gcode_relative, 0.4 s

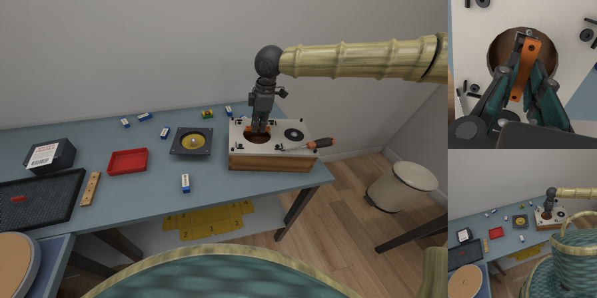R 668 -96 146, -1 0 -100, 100 2 -1, 17. Base. Head 3 46. Camera 131 4 568, 69 4 -72, 6 -100 0

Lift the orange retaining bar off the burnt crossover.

G91 G1 X33.2 Y0.5 Z0.1 A0.0 B0.0 C0.0 S0.4
